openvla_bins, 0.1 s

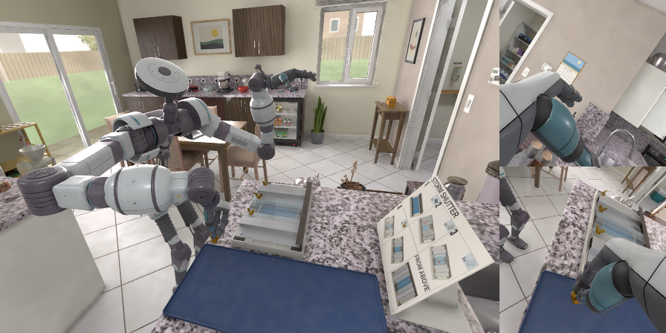R -125 242 887, -10 96 26, 49 -18 85, 0, tips 21 54 152, 33 62 154, 9 64 154. L 253 -406 1187, 57 54 -62, -80 54 -27, 119, tips 21 14 152, 30 -130 154, 6 -130 154. Base. Camera 731, -5 -90 -44

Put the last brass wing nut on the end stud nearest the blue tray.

138 123 137 126 140 137 0 128 128 128 128 128 128 128 128 128 128 128 128 128 128 128 255 128 128 128 128 128 128 128 128 128 128 128 128
